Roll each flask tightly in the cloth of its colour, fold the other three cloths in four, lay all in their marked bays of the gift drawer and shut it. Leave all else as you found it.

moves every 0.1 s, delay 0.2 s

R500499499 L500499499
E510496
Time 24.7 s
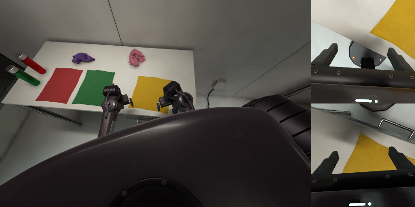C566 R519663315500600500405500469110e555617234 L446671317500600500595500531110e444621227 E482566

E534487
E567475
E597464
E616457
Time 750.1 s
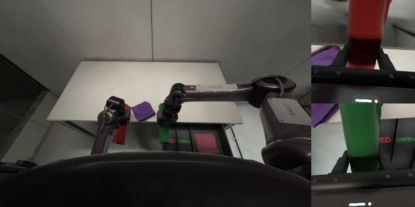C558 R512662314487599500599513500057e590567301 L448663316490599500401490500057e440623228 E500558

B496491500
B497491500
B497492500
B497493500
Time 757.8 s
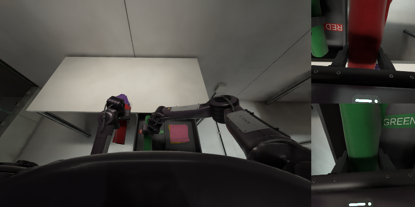C558 R486700308474597500597526498058e565591298 L448663317490600500400490500057e440623228 E500558

R501504500
hold
hold
hold
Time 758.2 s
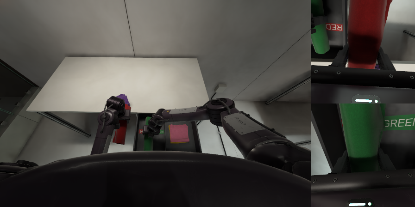C558 R486703308474597500597526498058e564592297 L448663317490600500400490500057e440623228 E500558

hold
R501499499
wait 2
R503500499
R505501499
R507502499500500499500
R510503499500500498500
R512505499500500498500
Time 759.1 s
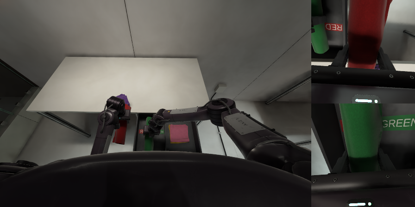C558 R487704308475597500597525498058e565592297 L448663317490600500400490500057e440623228 E500558

R512505499500500498500
R511505499500500498500
R511505499500500498500
R512505499500500497500
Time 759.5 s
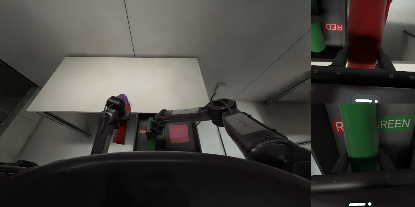C558 R492707308478598500598522498058e566593296 L448663317490600500400490500057e440623228 E500558

R512504499501500497500
R512504499500500496500
R512504499500500496500
R511505499500500496500
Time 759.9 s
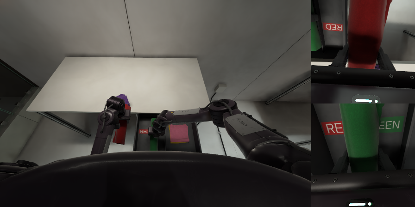C558 R498709308483599500599517498057e567593296 L448663317490600500401490500057e440623228 E500558

R512506499500500495500
R510507498500500495500
R509509499500500495500
R508510499500500495500
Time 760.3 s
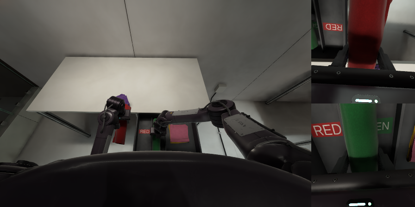C558 R502713308490600500599510498057e565594296 L448663317490599500401490500057e440623228 E500558

R506509499500500495500
R504506499500500496500
R502503499
R501501499501500499500
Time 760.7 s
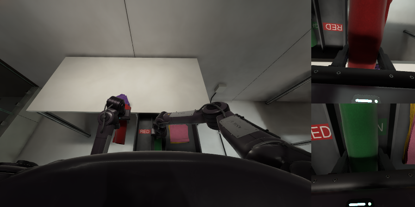C558 R505717308497600500600503498057e560596294 L448663317490599500401490500057e440623228 E500558

hold
R501499499500500500500
hold
hold
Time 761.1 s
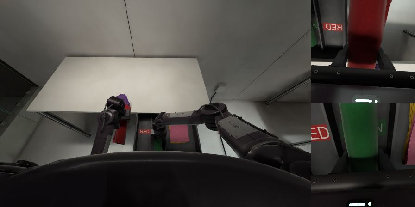C558 R505718308498600500600502498057e560596294 L448663317490599500401490500057e440623228 E500558

R500498499
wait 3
R500500499
R500502499
R501502499
R501501499
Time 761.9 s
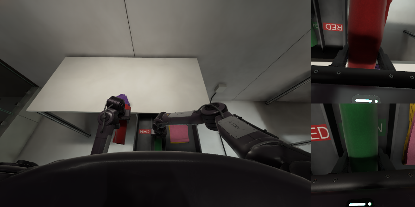C558 R505718308498600500600502498057e559597294 L448663317490600500400490500057e440623228 E500558

R501501499
R500502499
R500502499
R501499499
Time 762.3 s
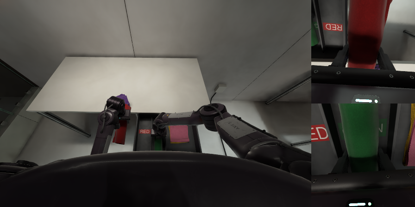C558 R505719308498600500600502498057e559597294 L448663317490600500400490500057e440623228 E500558

R501498499
hold
hold
hold
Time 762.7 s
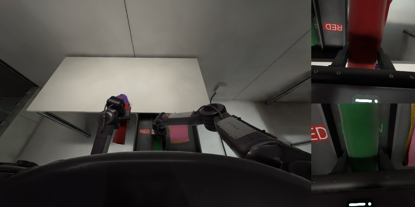C558 R505719308498600500600502498057e559597294 L448663317490600500400490500057e440623228 E500558

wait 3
R501500499
hold
hold
R501500499
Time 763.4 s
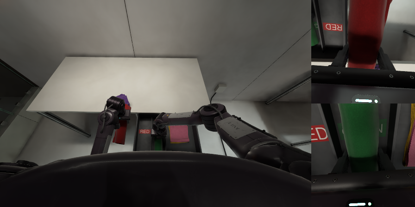C558 R505719308498600500600502498057e559597294 L448663317490600500400490500057e440623228 E500558

hold
hold
R501500499500500500510
R501500499500500500508
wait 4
